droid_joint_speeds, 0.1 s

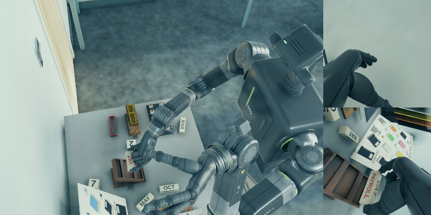R joints 20 22 -34 108 29 -49 -63, 511 -56 143, 79 -5 -61, 8 100 2, 51, tips 15 3 125, 16 94 126, 6 45 63, -10 42 56, -22 42 51. L joints 78 22 -16 115 -7 -98 108, 508 283 751, 96 -24 11, -23 -97 -8, 96, tips 15 12 123, 21 -106 124, 4 -106 125, -13 -107 122, -28 -104 102. Torso joints 388. Base. Camera 562 520 1354, -16 -54 -82, -97 23 3

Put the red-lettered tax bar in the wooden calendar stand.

[0.04, 0.02, -0.12, -0.14, -0.13, 0.31, -0.25, 0.63, 0.000, 0.000, 0.000, 0.000, 0.000, 0.000, 0.000, 0.000, 0.000, 0.000, 0.000, 0.000, 0.000, 0.000, 0.000, 0.00, 0.00, 0.00, 0.00, 0.00, 0.00, 0.00, 0.00, 0.000, 0.000, 0.000, 0.000, 0.000, 0.000, 0.000, 0.000, 0.000, 0.000, 0.000, 0.000, 0.000, 0.000, 0.000, 0.000, 0.000, 0.000, 0.00]
